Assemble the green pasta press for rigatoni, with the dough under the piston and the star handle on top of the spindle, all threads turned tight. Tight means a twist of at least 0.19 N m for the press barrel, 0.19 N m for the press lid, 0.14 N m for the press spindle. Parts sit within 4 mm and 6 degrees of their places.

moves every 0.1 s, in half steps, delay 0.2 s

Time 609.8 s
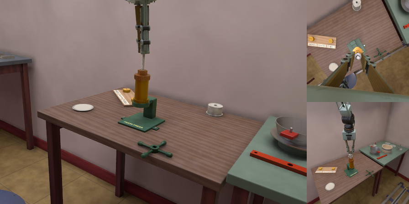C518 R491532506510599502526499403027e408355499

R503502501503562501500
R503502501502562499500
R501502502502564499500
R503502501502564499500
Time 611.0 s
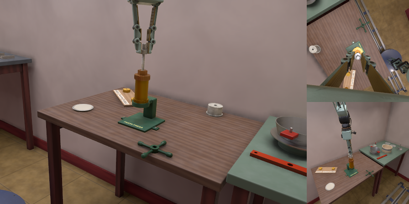C518 R491532507502599490404499472027e412359506

R502502499501586497500
R502502499499588498500
R502502499499588498500
R502502499499588498500
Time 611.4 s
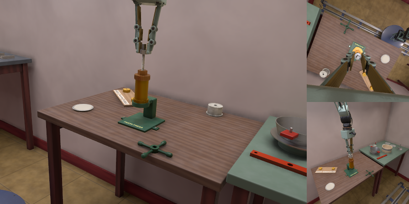C518 R491532507496599490404499528027e415362505

R501502497499586498500
R501502497499574498500
R500504500499556498512
R500504500497532499500
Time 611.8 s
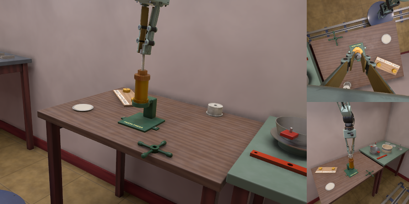C518 R492532507490599495450499586027e418364503

hold
hold
hold
R500498500501476497500
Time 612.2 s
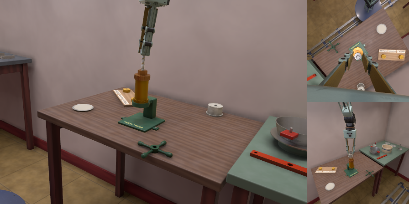C518 R492533507489599497475500597039e419364502

R500500500501448497500
R500498500501428497500
R500500500500418500500
R498500501500414500500
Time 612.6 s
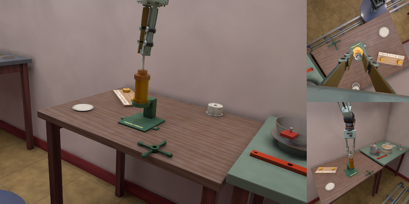C518 R492533507491600496457500590039e418363503

R500500500501416497500
R500500500502418499500
R499500498502418499500
R500500500502420499500
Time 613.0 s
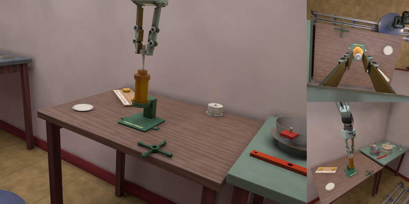C518 R492533507496600492411500547039e415361504

R500498500502424499500
R500498500503424501500
R500500500501426502500
R502500499503426501500
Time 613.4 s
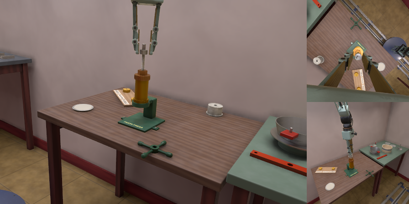C518 R492533507501600493401501487039e413360504

R500500500503428501500
R499500498501430502500
R498500501500430500500
R501502502501430502500
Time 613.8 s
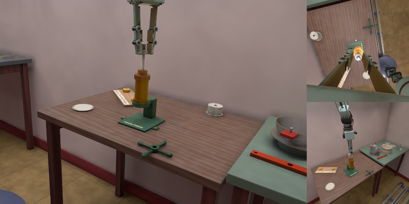C518 R492533506504600496424500435039e412359503

R500500500501430502500
R500500500501428502500
R497500499501428502500
R499500498501428502500
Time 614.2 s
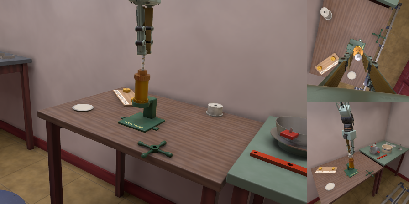C518 R492533507504600498468500405039e412358501

R500500500501426502500
R500500500501424502500
R500500500499424503500
R500500500498424501500
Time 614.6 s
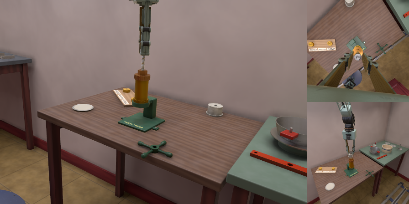C518 R491533507503600501524500403039e412358500

R500500500498422501500
R500500500498420501500
R500500500498420501500
R498500501498418501500
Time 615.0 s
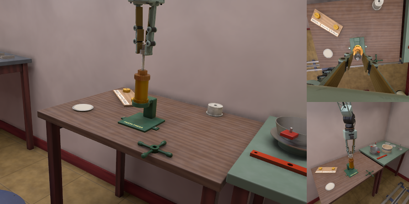C518 R491533506501600501574500433039e413359500

R500498500498424501500
R500500500498438501500
R499500498498460501481
R499500498500484500500
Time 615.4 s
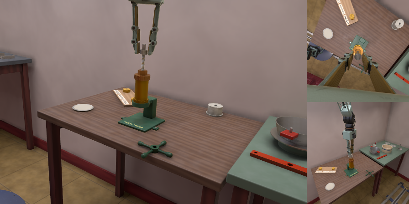C518 R491532507500600500599500488039e413359500

R500500500
hold
hold
hold
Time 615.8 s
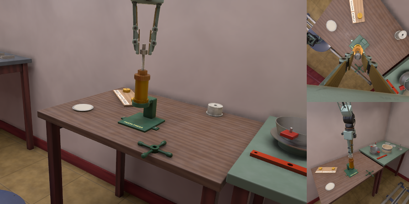C518 R491533506500600500600500506029e413359500

hold
hold
R500500500500528500490
R500500500500558500500
R500500500500572500500
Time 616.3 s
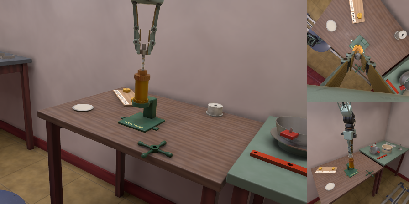C518 R491533506500600500600500503027e413359500

R500500500500578500500
R500500500500580500500
R501500502500580500500
R501500502500580500500
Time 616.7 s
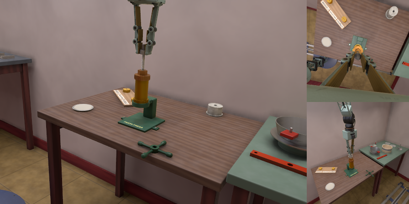C518 R491533506500600500586500449027e413359500

R500500500500580500500
R500500500500580500500
R500500500500580500500
R500500500500578500500
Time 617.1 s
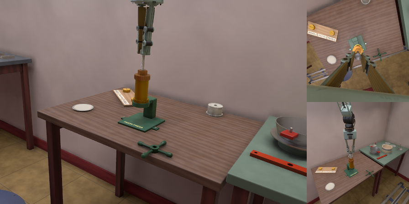C518 R491533506500600500548500412027e413359500

R500500500500578500500
R500500500500580500500
R500500500500580500500
R502500499500580500500
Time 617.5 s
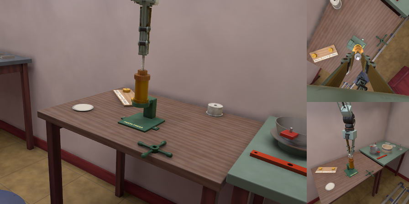C518 R491533507500600500481500402027e413360501

R502500499500580500500
R500500500500580500500
R500500500500580500500
R500500500500580500500
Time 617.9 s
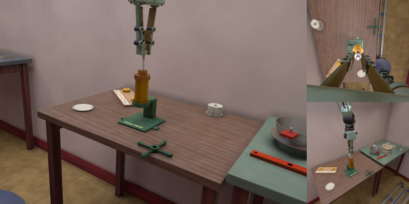C518 R491533507500600500427500431027e414360501

R500500500500580500500
R499500498500580500500
R499500498500580500500
R499500498500580500500
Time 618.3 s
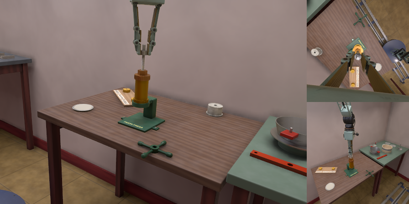C518 R491533507500600500402500479027e414360501

R500500500500578500500
R500500500500580500500
R499500498500580500500
R499500498500580500500
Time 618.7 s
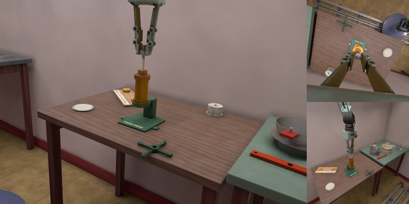C518 R491533507500600500408500539027e414360500

R499500498500580500500
R500500500500572500500
R500500500500558500512
R500500500500536500500
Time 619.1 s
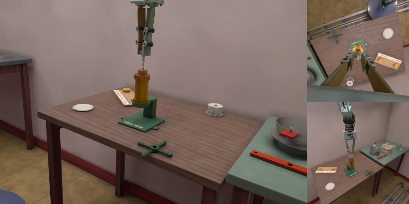C518 R491533506500600500447500585027e414360500

R499500498500516500500
hold
hold
R501500502500480500500
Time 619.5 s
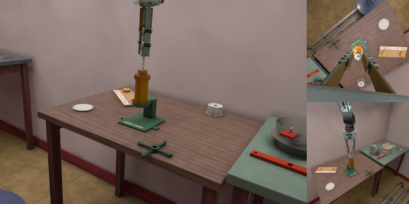C518 R491533506500600500476500597039e414360500

R501500502500454500500
R500500500500434500500
R500500500500424500500
R500500500500422500500
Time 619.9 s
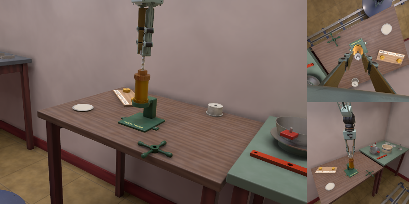C518 R491533506500600500454500589039e414360500

R500500500500420500500
R500500500500420500500
R500500500500420500500
R500500500500420500500
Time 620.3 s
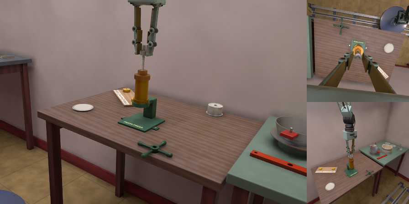C518 R491533506500600500411500546039e414360500

R500500500500420500500
R500500500500420500500
R500500500500422500500
R500500500500422500500
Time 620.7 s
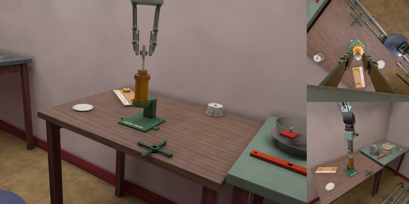C518 R491533506500600500401500486039e414360500

R500500500500420500500
R500500500500420500500
R500500500500420500500
R500500500500420500500
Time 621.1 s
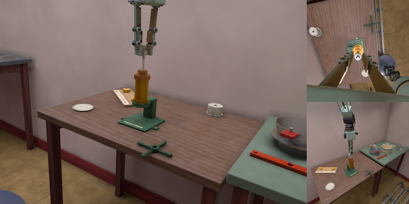C518 R491533506500600500428500431039e414360500

R500500500500420500500
R500500500500422500500
R500500500500422500500
R500500500500420500500
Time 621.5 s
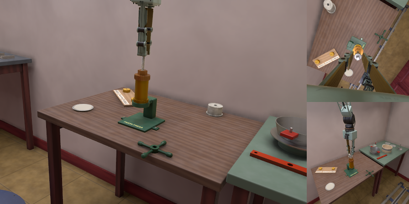C518 R491533506500600500481500402039e414360500

R500500500500420500500
R500500500500420500500
R500500500500420500500
R498500501500420500500
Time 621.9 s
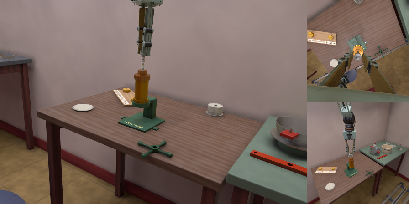C518 R491533506500600500534500406039e414360500

R500500500500422500500
R500500500500422500500
R499500498500420500500
R500500500500424500500
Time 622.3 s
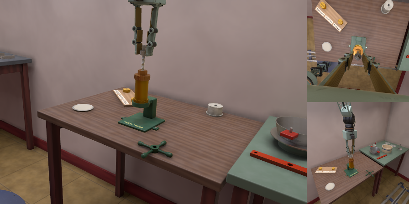C518 R491533507500600500586500449039e414360501

R500500500500436500500
R500500500500454500481
R500500500500476500500
R500500500
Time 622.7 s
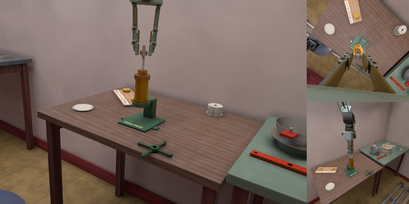C518 R491533506500600500600500500039e414360501

hold
hold
hold
hold
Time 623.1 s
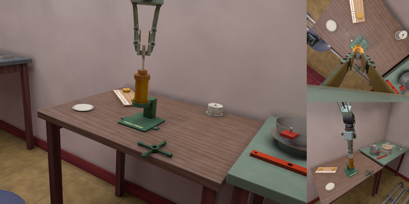C518 R491533506500600500600500507027e414360501

R500500500500500500490
hold
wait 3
R500500500500528500500
R500500500500558500500
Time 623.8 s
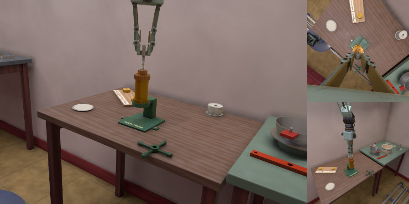C518 R491533506500600500600500506027e414360501

R500500500500572500500
R500500500500578500500
R500500500500580500500
R500500500500580500500
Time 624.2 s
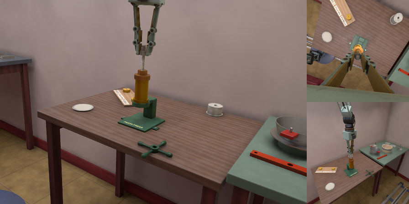C518 R491534506500600500593500463027e414360501

R500500500500580500500
R500500500500578500500
R500500500500580500500
R500500500500580500500
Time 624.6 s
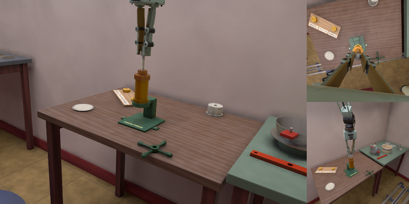C518 R491534506500600500555500416027e414360500

R500500500500580500500
R500502500500580500500
R500502500500580500500
R500502500500580500500
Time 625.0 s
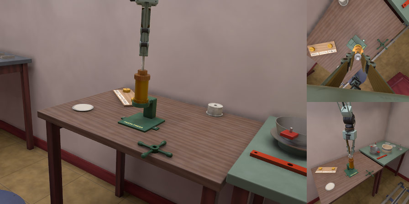C518 R491534506500600500496500400027e414360500

R500502500500580500500
R500502500500580500500
R500502500500580500500
R500502500500580500500
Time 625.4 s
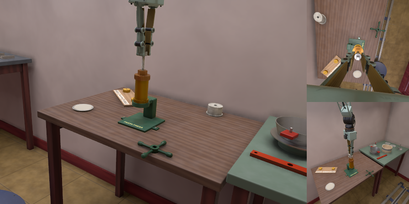C518 R491534506500600500445500416027e414360500

R500502500500580500500
R500502500500580500500
R500502500500580500500
R500502500500580500500
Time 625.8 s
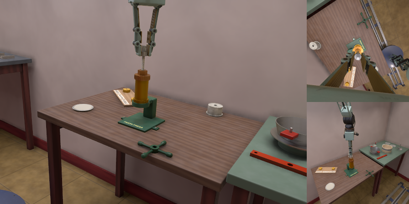C518 R491534506500600500404500471027e414360500

R500502500500580500500
R500502500500580500500
R500502500500580500500
R500502500500580500500
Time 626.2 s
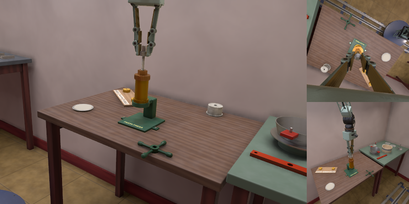C518 R491534506500600500405500532027e414360501

R500502500500578500500
R500502500500578500500
R500502500500572500500
R500502500500558500512
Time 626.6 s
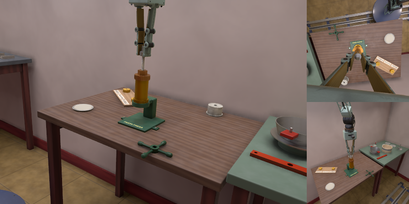C518 R491534506500600500441500581027e414360501

R500502500500538500500
hold
hold
hold
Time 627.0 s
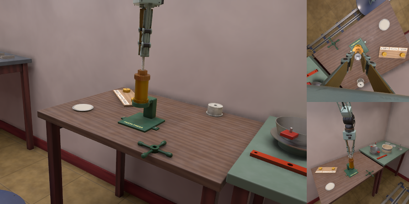C518 R491534506500600500474500597027e414360501

R500498500500482500500
R500498500500458500500
R500500500500436500500
R500500500500424500500
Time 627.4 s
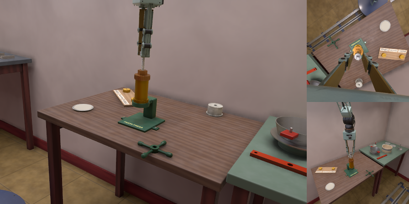C518 R491535506500600500470500595039e414360501

R500500500500420500500
R500500500500420500500
R500500500500420500500
R500500500500420500500
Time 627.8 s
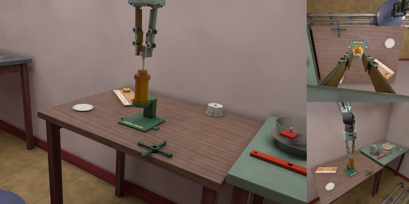C518 R491534506500600500420500560039e414360501

R500500500500420500500
R502500499500420500500
R502500499501420502500
R500500500501420502500
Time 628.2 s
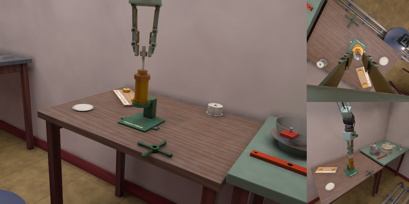C518 R491534507500600500400500502039e414360501

R500500500500420500500
R498500501500420500500
R498500501500420500500
R500500500500420500500
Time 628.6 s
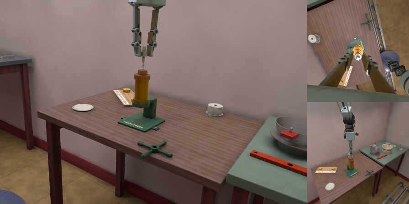C518 R491534506500600500418500443039e415360501

R500500500500420500500
R500500500500420500500
R500500500500420500500
R500500500500420500500
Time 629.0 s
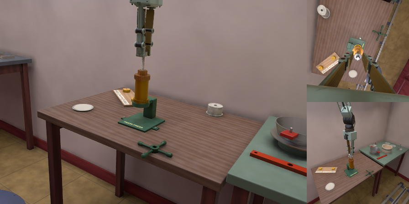C518 R491534506500600500459500409039e414360501

R500500500500420500500
R500500500500420500500
R500500500500420500500
R500500500500420500500
